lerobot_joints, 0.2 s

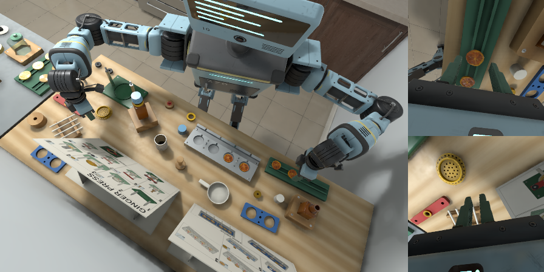R joints 134 95 -95 111 -88 99 -122, 373 -527 103, 0 0 -100, 65 76 0, 15. L joints 119 72 -86 123 92 -93 -55, 417 340 68, 0 0 -100, 96 -28 0, 54. Torso joints 370. Base. Camera 752 -49 888, -45 -1 -89, -19 98 8
{"right_j1.pos": 134.1, "right_j2.pos": 94.6, "right_j3.pos": -94.6, "right_j4.pos": 111.3, "right_j5.pos": -87.6, "right_j6.pos": 99.3, "right_j7.pos": -122.5, "right_grip.pos": 14, "left_j1.pos": 118.7, "left_j2.pos": 72.4, "left_j3.pos": -85.8, "left_j4.pos": 123.3, "left_j5.pos": 91.6, "left_j6.pos": -92.6, "left_j7.pos": -55.1, "left_grip.pos": 49, "t1.pos": 369.9, "forward.pos": 0.0, "left.pos": 0.0, "turn_left.pos": 0.0}

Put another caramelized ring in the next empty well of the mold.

{"right_j1.pos": 134.1, "right_j2.pos": 94.6, "right_j3.pos": -94.6, "right_j4.pos": 111.3, "right_j5.pos": -87.6, "right_j6.pos": 99.3, "right_j7.pos": -122.5, "right_grip.pos": 14, "left_j1.pos": 118.3, "left_j2.pos": 72.2, "left_j3.pos": -86.0, "left_j4.pos": 123.4, "left_j5.pos": 91.1, "left_j6.pos": -92.3, "left_j7.pos": -54.9, "left_grip.pos": 49, "t1.pos": 369.9, "forward.pos": -0.2, "left.pos": 0.0, "turn_left.pos": 0.0}
